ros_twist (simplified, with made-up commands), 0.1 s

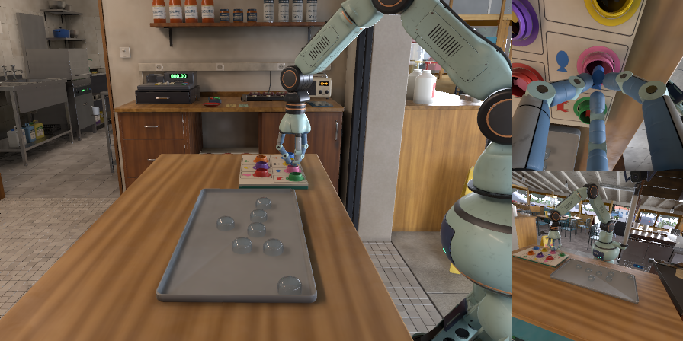R 507 -147 55, 1 0 -100, -100 -3 -1, 14, tips 0 -14 147, 13 8 146, -13 7 146. Base. Camera 177 991 389, 36 -89 -30, -93 -37 -1

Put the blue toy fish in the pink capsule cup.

twist: {linear: {x: -0.006, y: 0.002, z: -0.020}, angular: {x: 0.00, y: 0.00, z: 0.00}}
gripper: {position: 0.012}
thumb: {thumb_x: 0.000, thumb_y: 0.000, thumb_z: 0.000}
index: {index_x: 0.000, index_y: 0.000, index_z: 0.000}
middle: {middle_x: 0.000, middle_y: 0.000, middle_z: 0.000}
cmd_vel: {linear: {x: 0.000, y: 0.000}, angular: {z: 0.00}}
